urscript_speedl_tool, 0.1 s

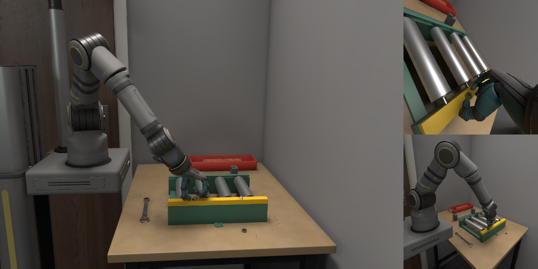R -15 391 906, 0 100 0, 91 0 41, 14, tips 14 20 91, 14 59 91, 6 36 62. Base. Camera 465, 0 21 98, 100 -1 0

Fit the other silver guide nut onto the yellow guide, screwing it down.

speedl(in_tool([-0.031, -0.008, -0.054, 0.00, 0.00, 0.00]), a=5)
rq_move(211)
set_thumb([0.000, 0.000, 0.000])
set_index([0.000, 0.000, 0.000])
set_middle([0.000, 0.000, 0.000])
set_base([0.000, 0.000, 0.00])
